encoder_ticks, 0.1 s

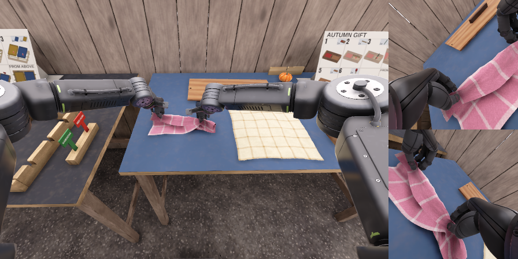R joints 98 20 -112 85 63 -51 68, 620 -26 36, 1 1 -100, 98 21 1, 0, tips 14 38 102, 18 49 105, 4 50 104, -10 45 102, -23 46 92. L joints 101 32 -117 84 69 -45 58, 646 144 37, 0 0 -100, -99 14 0, 1, tips 14 -36 102, 18 -48 105, 3 -50 104, -10 -46 102, -24 -48 92. Torso joints 612. Base. Head 0 46. Camera 135 1 483, 69 0 -72, 0 -100 0
3158,2278,776,3013,2762,1466,2819,0,14,38,102,18,49,105,4,50,104,-10,45,102,-23,46,92,3194,2416,715,3001,2837,1540,2704,1,14,-36,102,18,-48,105,3,-50,104,-10,-46,102,-24,-48,92,612,0,0,2048,2048,2569

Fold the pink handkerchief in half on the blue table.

3143,2269,775,2992,2758,1472,2819,0,14,45,99,17,41,102,4,48,103,-10,45,102,-23,47,92,3174,2405,716,2974,2833,1558,2690,0,14,-43,99,17,-43,102,3,-49,104,-10,-46,102,-23,-48,92,612,0,0,2048,2048,2570
